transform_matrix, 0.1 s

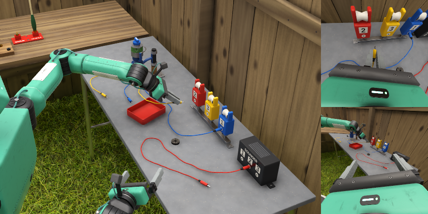R 537 -37 210, 31 95 -7, 89 -26 37, 110. L 635 517 107, 76 11 -64, 15 -99 2, 10. Base. Camera 634 -1029 1153, -3 82 -57, 100 4 0
right matrix: -0.336 0.891 0.306 0.537 0.179 -0.258 0.949 -0.037 0.925 0.373 -0.073 0.210; gripper: 0.110
left matrix: 0.634 0.153 0.758 0.635 0.112 -0.988 0.106 0.517 0.765 0.017 -0.644 0.107; gripper: 0.010
base: 0.000 0.000 0.000

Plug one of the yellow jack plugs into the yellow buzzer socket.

right matrix: -0.337 0.891 0.306 0.537 0.178 -0.259 0.950 -0.037 0.925 0.374 -0.071 0.210
left matrix: 0.634 0.314 0.707 0.658 0.219 -0.949 0.226 0.471 0.742 0.011 -0.671 0.101; gripper: 0.000
